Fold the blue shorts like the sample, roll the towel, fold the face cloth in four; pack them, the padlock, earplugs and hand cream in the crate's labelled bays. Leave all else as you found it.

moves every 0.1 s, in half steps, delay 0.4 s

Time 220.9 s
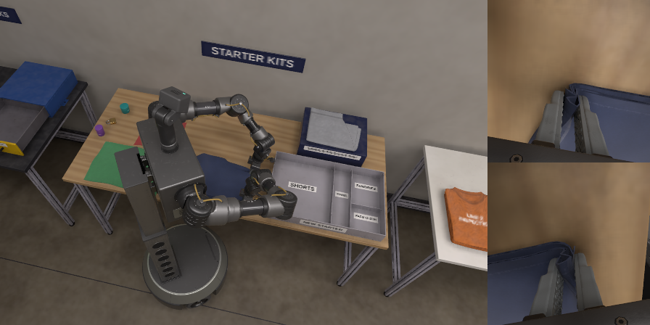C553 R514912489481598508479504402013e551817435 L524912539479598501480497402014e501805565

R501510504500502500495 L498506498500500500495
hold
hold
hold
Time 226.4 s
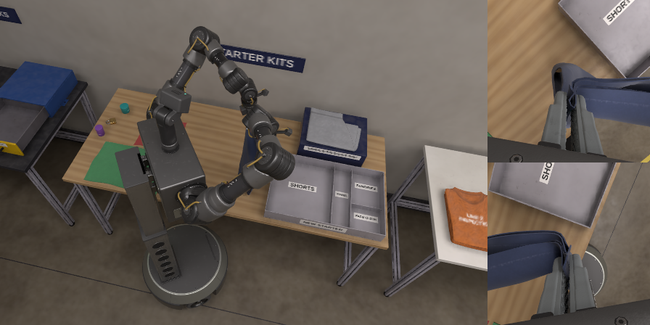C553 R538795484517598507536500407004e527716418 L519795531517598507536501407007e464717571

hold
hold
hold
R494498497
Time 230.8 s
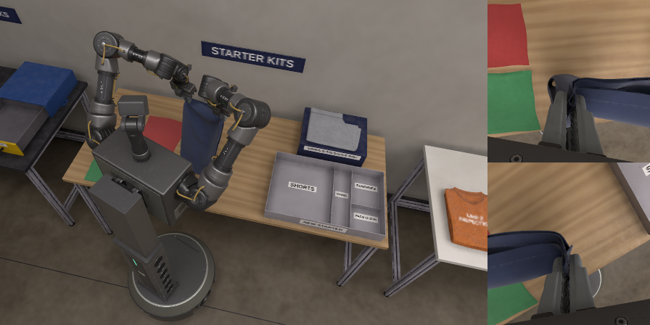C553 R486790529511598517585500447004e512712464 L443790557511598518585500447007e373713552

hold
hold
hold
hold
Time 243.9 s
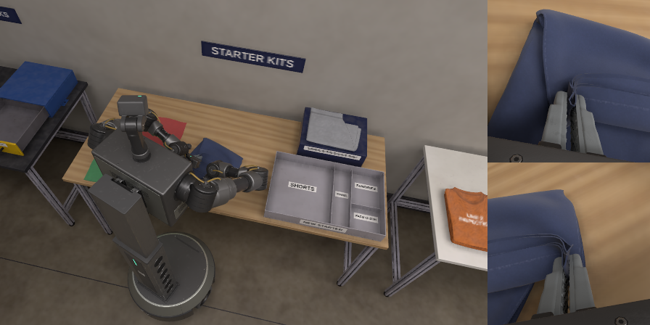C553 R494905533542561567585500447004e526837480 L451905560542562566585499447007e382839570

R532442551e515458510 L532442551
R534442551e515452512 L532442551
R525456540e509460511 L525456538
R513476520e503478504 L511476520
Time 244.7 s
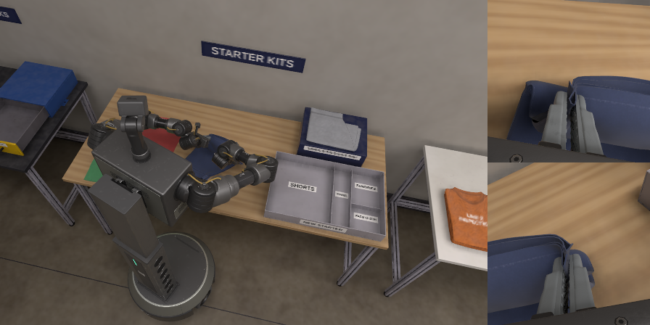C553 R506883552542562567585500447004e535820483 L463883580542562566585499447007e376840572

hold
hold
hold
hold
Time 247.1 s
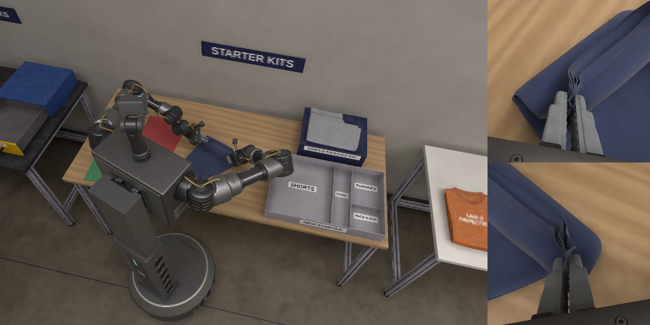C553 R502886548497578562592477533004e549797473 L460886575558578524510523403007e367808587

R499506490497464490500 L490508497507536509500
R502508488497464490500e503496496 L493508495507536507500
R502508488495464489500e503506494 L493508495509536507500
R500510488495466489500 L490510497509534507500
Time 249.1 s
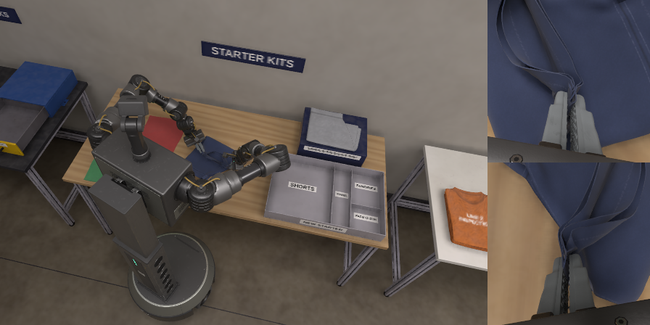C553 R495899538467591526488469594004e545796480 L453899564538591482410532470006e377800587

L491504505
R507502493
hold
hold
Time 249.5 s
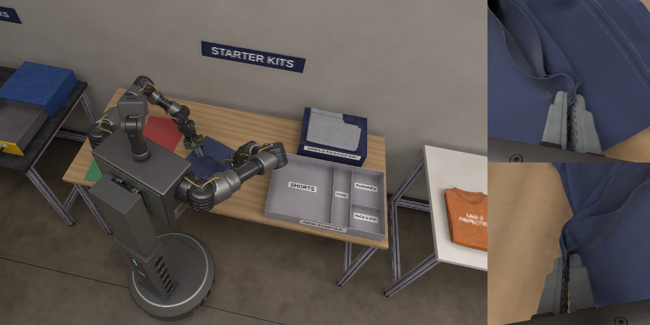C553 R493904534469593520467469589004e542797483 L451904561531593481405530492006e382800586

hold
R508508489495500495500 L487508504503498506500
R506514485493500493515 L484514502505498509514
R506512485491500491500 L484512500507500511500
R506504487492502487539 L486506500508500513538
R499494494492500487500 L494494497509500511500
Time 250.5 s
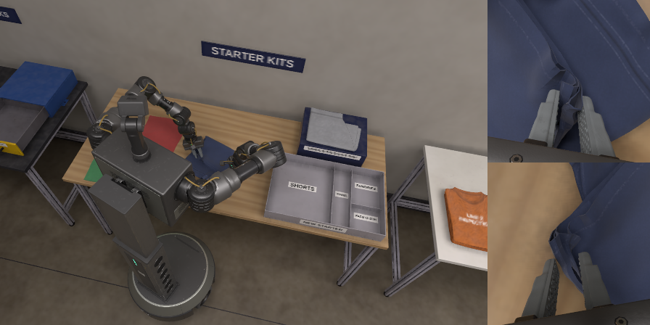C553 R494906532474595516465475590030e540796486 L449906560526595483403525493029e385800585

R502450488490500485515 L488452496510500515515
R497428473488500482500 L477428489510500515500
R496412457488500482516e491428505 L462412479512500518516e521414491
R493402445488500482500e501436494 L452402469512500518500e518406486
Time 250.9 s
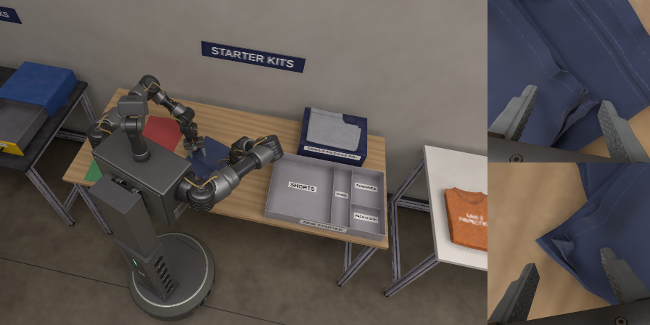C553 R494904530482598511463483591070e536792490 L448904560517598489402517495070e391796583

R490402436490500485511e499436490 L446402463510500517511e514408484
R487412434493500491500 L449412459
R486426442497500496500 L453426461501500506500
R489456462 L469456476500500502500
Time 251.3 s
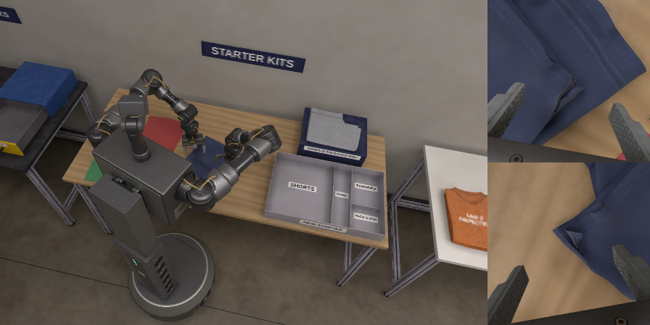C553 R494890526494600503462495592099e533780494 L443890558506600496400506495099e395783582

L487484490
hold
hold
hold
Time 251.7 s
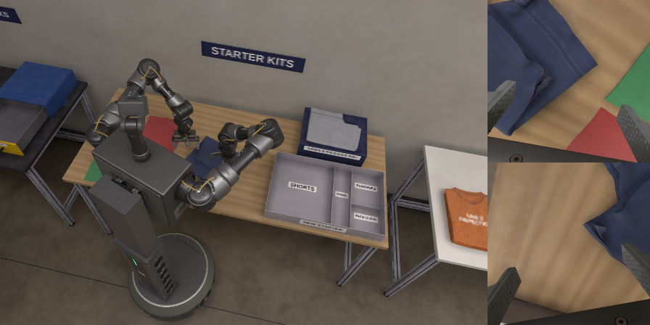C553 R491872513502600499462501592110e534767490 L433872550499600501400499495110e395767580

hold
L498498498
R496498499 L498498498
R498498500
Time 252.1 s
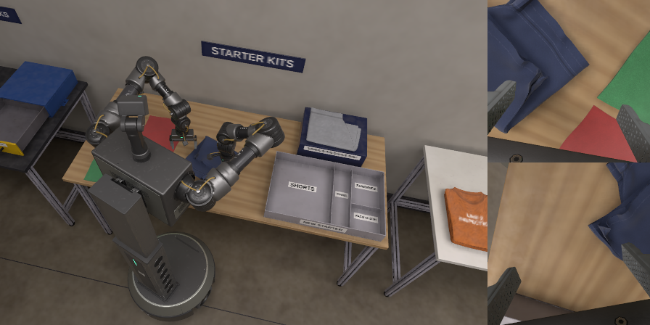C553 R491870511502600499462502592110e534766490 L432870549498600501400498495110e395765580

hold
hold
hold
R500496500 L500496500
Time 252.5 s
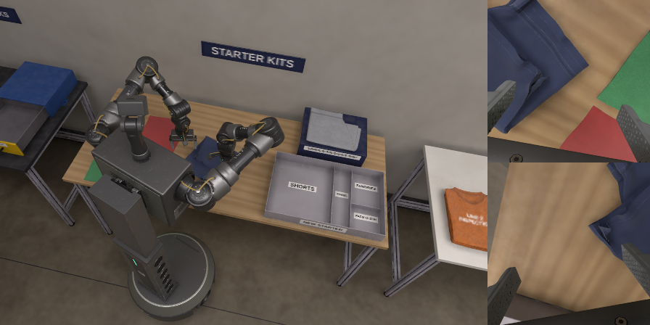C553 R490870511502600499462502592110e534766490 L431870548498600501400498495110e395765580

R500486500e500486500 L500486500e500484500
R500472500e500470500 L500470500e500468500
R498456500e500456500 L500456500e500456500
R498446498e500448498 L498446498e498448500
R500442500e501444496 L498442498e498444500
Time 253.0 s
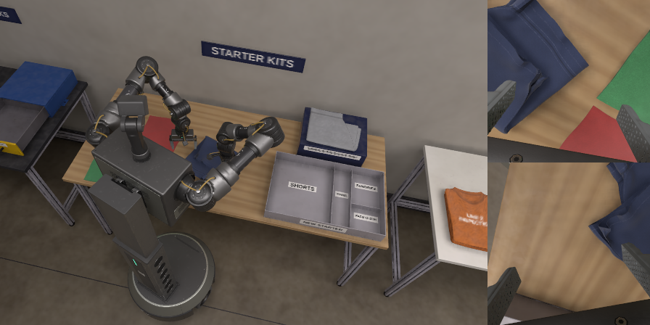C553 R490870511502600499462502592110e534765490 L432870548498600501400498495110e395765580

R500450500e500450498 L500448500e500450500
R500454500e500454500 L500454500e500456500
R500454500e500454500 L500454500e500454500
R500452500e500454500 L500454500e500454500
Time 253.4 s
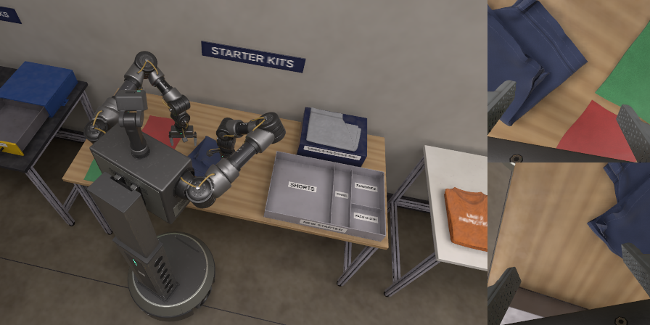C553 R490860511502600499462502592110e534754489 L432860549499600501400499495110e394754579

R498456500e500456500 L498458500e502456500
R500458500e500456500 L498458500e502458500
R500462500e500460502 L500460500e502460500
R500470500e499466504 L502468500e504468501
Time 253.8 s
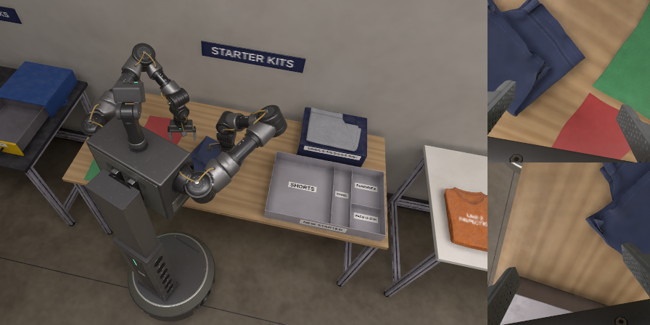C553 R490850511502600499462502592110e534745489 L432850549498600501400499495110e394744579

R500484500 L500484500
hold
L500500500
hold
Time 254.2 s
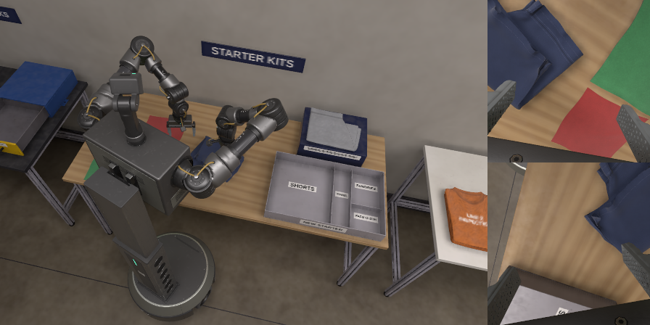C553 R490842511502600499462502592110e534737490 L432842549498600501400498495110e394736579

hold
hold
B500500505
B501500516
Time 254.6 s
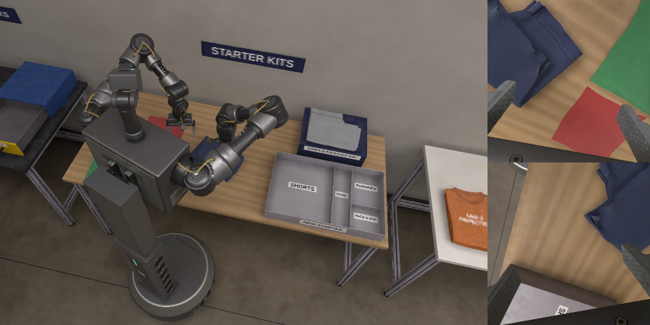C553 R490841511502600499462502592110e534736490 L432841549498600501400498495110e394736580

B503500532
R496498503 B504500546
L495500505 B505500557
L494500503 B506500567
L494500499500498500500 B507500573
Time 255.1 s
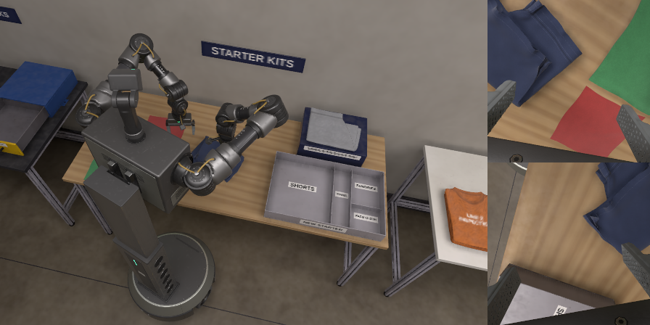C553 R490841512501600499460502592110e533736492 L430841549498600501400498494110e392736579

L498500498 B507500578
R500500500 B507500579
B507501579
B506500574
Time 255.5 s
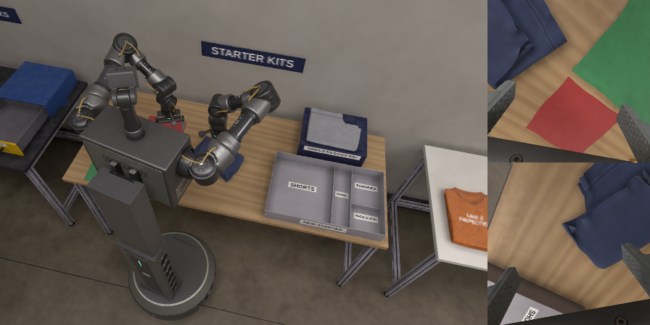C553 R477841529502600499444502583110e522736520 L412841555498600501403498476110e366736577

B506500566
B505500556
R503498496 B504500544
L504498499 B503500531
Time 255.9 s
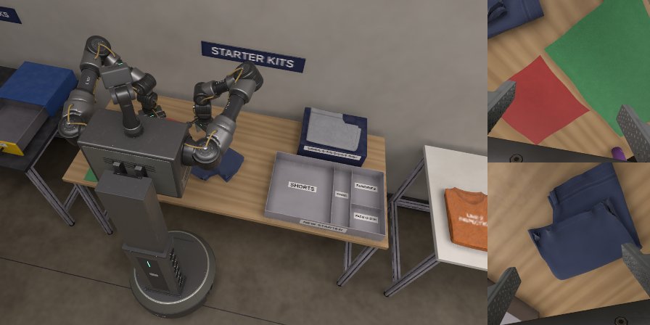C553 R458841547502600499427502569110e503736547 L389841556498600500411498454110e339736568

R504500497 B502500516
R506500499 L506498501500502500500 B505500505
B513500499
B521500499
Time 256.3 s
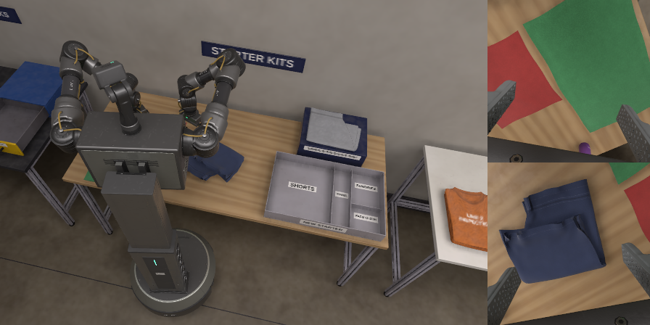C553 R442841555502600500418502557110e490736561 L373841555498600500419498441110e324736560

B520500500
B511500501
B503500507
B500500516
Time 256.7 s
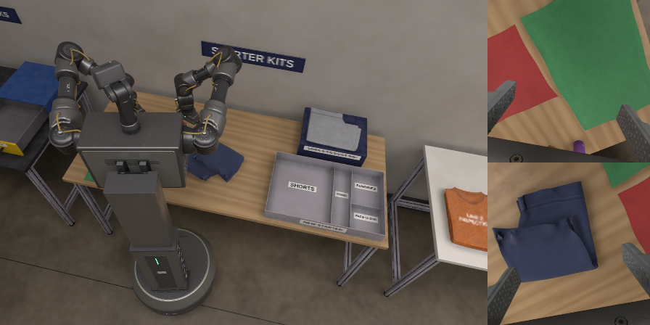C553 R441840557502600500417502555110e489736564 L372840556498600500420499441110e323736562

B501500526
R497496494 L497496492 B501500536
B502500546
B503500555
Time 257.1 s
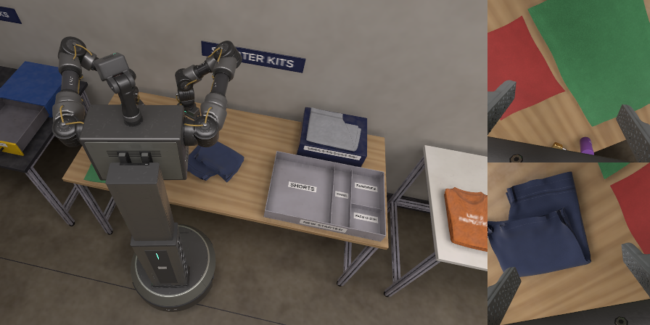C553 R441841566502600499417502555110e488736570 L371841564498600499420498440110e323736567

B504500563
R497498496 B504500569
L499498492 B504500575
B504500579
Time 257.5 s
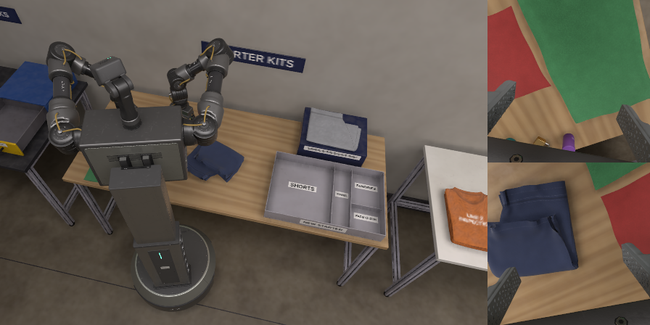C553 R428840568502600500411502545110e472736581 L359840557498600500427498431110e309736555

L498500498500498500500 B504500583
R499502504 B505500586
B505500586
B505500586
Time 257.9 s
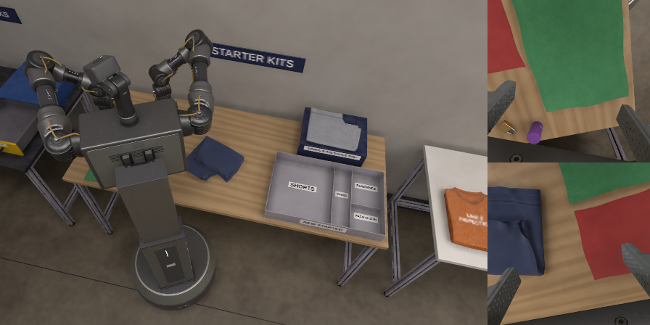C553 R409841572502600500404502529110e453736591 L343840550498600499440498420110e295736541

B504500583
B504500581
B504500576
B504500571
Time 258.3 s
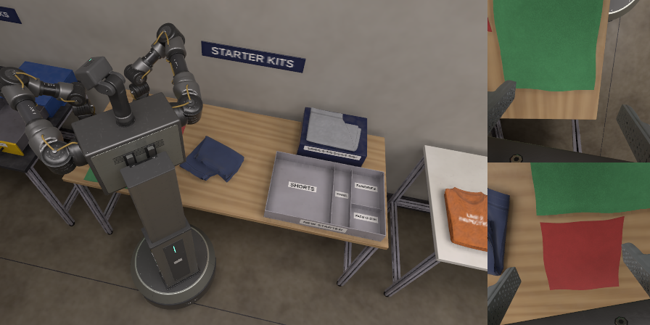C553 R378841571502600501400502502110e411736602 L321841532498600499465498406110e276736507

B504500564
B503500556
B503500548
B502500538
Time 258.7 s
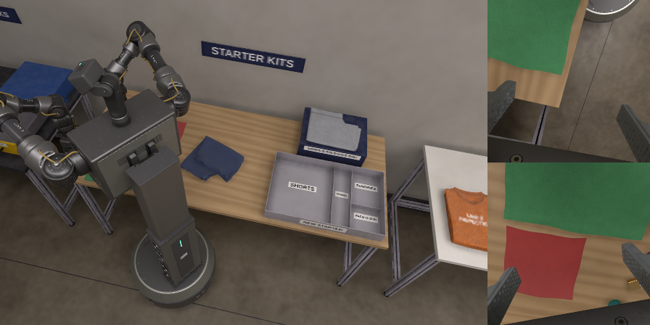C553 R354841563502600501402502480110e380736602 L307840513499600499486499401110e268736479

R504498501 B502500528
R504500503 L501500504 B501500517
R503500504 L501500506500502500500 B501500507
hold
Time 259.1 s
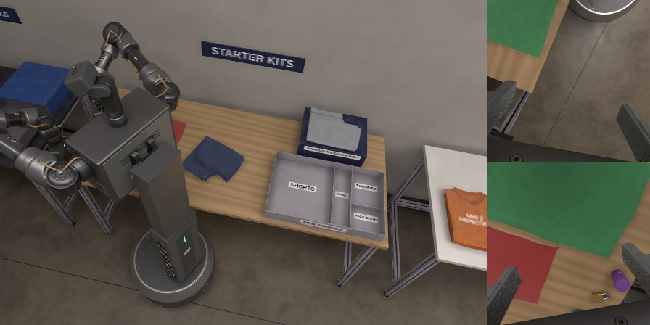C553 R340841557502600501406502466110e364736599 L300841500499600498500498400110e267736464

hold
hold
hold
R500500498
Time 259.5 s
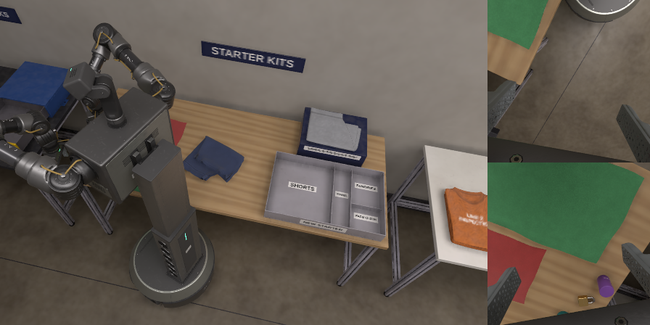C553 R335841553501600502408502461110e356736597 L298841494499600499506499400110e267736457

hold
hold
hold
R496508503500526500460 L501508506500470500460
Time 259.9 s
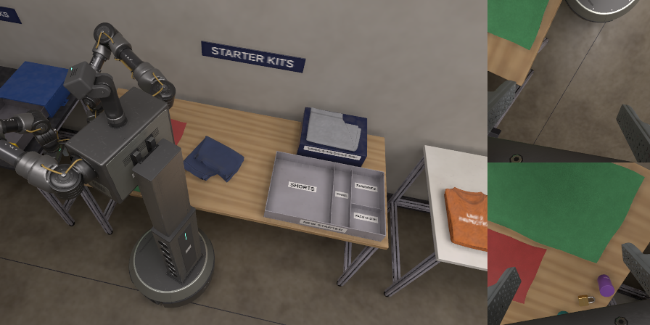C553 R335841554501600502408502461110e356736597 L298841495499600498505499400110e267736457

R491518505500552500460 L501518510500438500460
R489524509500566500460 L500524514500422500460
R487526510500566500460 L498528518500422500460
R485530510500566502460 L497530520500420500460
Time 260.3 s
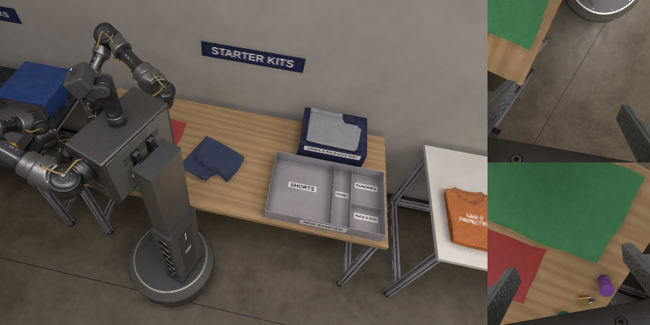C553 R335841554501600502407502462110e356736597 L298841495499600498506499400110e267736458

R485532510500566502471 L501532520500420500500e500534514
R482534512500566502500 L501534522502422500500e504534517
R482536514500566500500 L501536524502422500500
R482538514500566500500e496534499 L501540524500422500500
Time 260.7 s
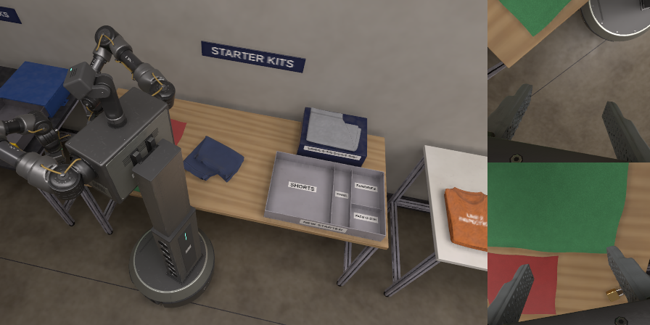C553 R332846556502600501400502507070e356743599 L298846498500600498557498418064e266743460

R480540513500566500500 L499538526500422500500
R478542513502564502500 L498540528500422500500
R478542515502564502500 L499542526502422500500
R478542515500566502500 L500544528500422502500
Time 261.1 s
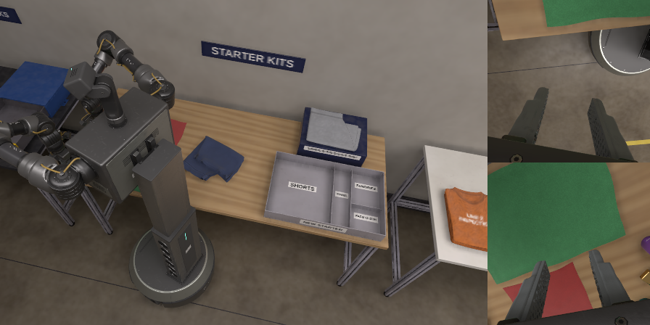C553 R329852558502600500411502546044e356748600 L298852502501600499589499454044e267749462

R480544515500566500500 L500544528500422502500
R480544517500566500500 L500546530500422500500
R478546517502566500500 L498546528502422500500
R476546517502566502500 L498546530502422502500
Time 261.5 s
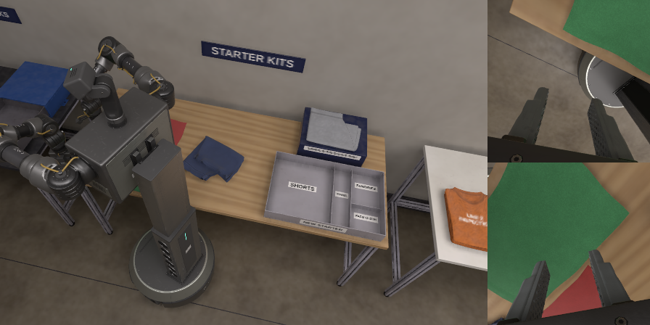C553 R324862561501600500446501584044e355758600 L297862508501600499599499515044e268761466

R476546515500564502500 L498546528500422502500e520548517
R478544515500566502500 L500544530500422500500e522548517
R478544515502566500500 L500544530500422500500e522546515
R478544515502564500500 L500544528500422500500
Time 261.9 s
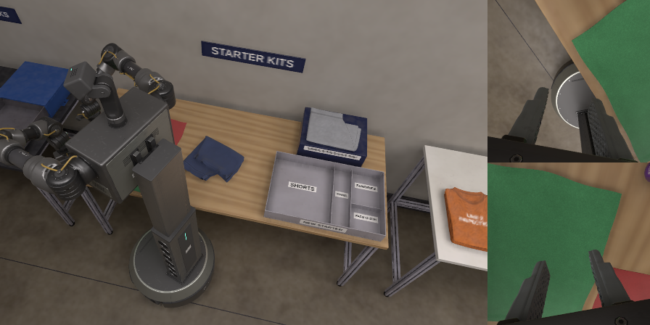C553 R320871565501600499491501600044e355768599 L297871514501600500576499565044e271772469

R478544515502564500500 L499544526500422502500
R478542515500566502500 L499542526500422502500
R480540513500566502500e498534486 L499540526502422500500
R482538514500566500500e496534481 L499538526502422500500
